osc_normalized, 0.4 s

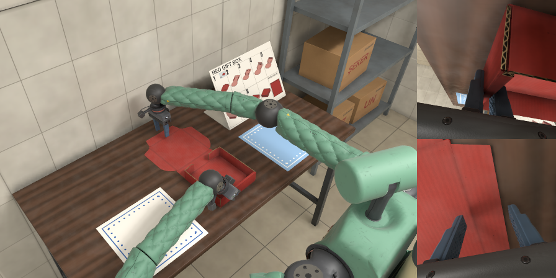R 1044 -2 28, -7 0 -100, 100 0 -7, 60. L 554 22 33, 0 -64 -77, 100 -1 0, 9. Base. Camera -81 777 1214, 53 -51 -68, -70 -72 0

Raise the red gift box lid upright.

[-0.034, 0.002, -0.081, -0.001, 0.011, -0.001, -0.09, -0.001, 0.002, -0.010, 0.000, 0.000, 0.000, 0.99, 0.000, 0.000, 0.000]
